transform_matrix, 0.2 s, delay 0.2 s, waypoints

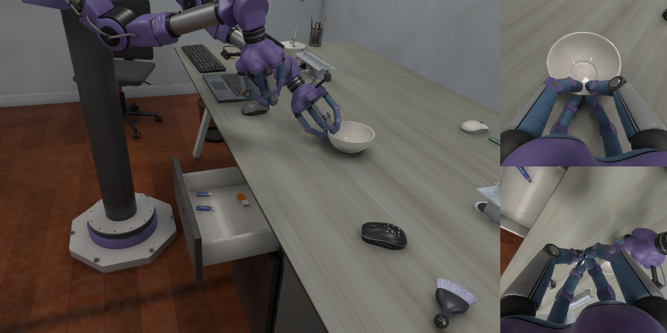R 766 -75 349, 23 17 -96, 71 65 28, 0, tips 0 -12 174, 16 -2 176, 7 3 174, -6 8 176. L 924 116 211, 77 -13 -62, 31 -77 55, 16, tips 0 18 177, 16 1 177, -1 -18 177, -19 -1 178. Camera 1118 -981 756, -34 76 -55, 90 43 5
right matrix: -0.668 0.707 0.233 0.766 0.744 0.647 0.167 -0.075 -0.033 0.285 -0.958 0.349; gripper: 0.000; thumb: 0.000 -0.012 0.174; index: 0.016 -0.002 0.176; middle: 0.007 0.003 0.174; ring: -0.006 0.008 0.176
left matrix: 0.553 0.312 0.773 0.924 0.621 -0.772 -0.133 0.116 0.555 0.554 -0.621 0.211; gripper: 0.016; thumb: 0.000 0.018 0.177; index: 0.016 0.001 0.177; middle: -0.001 -0.018 0.177; ring: -0.019 -0.001 0.178

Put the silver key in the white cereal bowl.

right matrix: -0.659 0.714 0.235 0.767 0.752 0.636 0.174 -0.073 -0.025 0.292 -0.956 0.347; thumb: 0.000 0.000 0.166; index: -0.009 0.000 0.160; middle: 0.000 -0.018 0.157; ring: 0.018 0.000 0.157
left matrix: 0.549 0.309 0.776 0.885 0.623 -0.771 -0.133 0.110 0.558 0.556 -0.616 0.213; gripper: 0.002; thumb: 0.000 0.015 0.175; index: 0.013 -0.001 0.176; middle: 0.000 -0.012 0.174; ring: -0.012 0.002 0.174
